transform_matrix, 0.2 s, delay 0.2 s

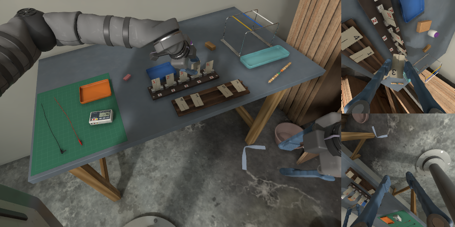R 490 -252 181, 15 21 -97, -89 -39 -22, 44. L 714 141 138, 59 -1 -80, 75 35 55, 35. Camera 205 -152 609, 45 39 -80, 58 -81 -7
right matrix: 0.425 -0.893 0.147 0.490 -0.895 -0.391 0.214 -0.252 -0.133 -0.223 -0.966 0.181; gripper: 0.044
left matrix: -0.278 0.755 0.594 0.714 0.937 0.351 -0.007 0.141 -0.213 0.554 -0.805 0.138; gripper: 0.035

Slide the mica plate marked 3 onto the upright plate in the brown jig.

right matrix: 0.425 -0.893 0.147 0.490 -0.895 -0.391 0.212 -0.252 -0.132 -0.222 -0.966 0.181
left matrix: -0.420 0.676 0.606 0.715 0.755 0.630 -0.179 0.174 -0.503 0.383 -0.775 0.142; gripper: 0.024
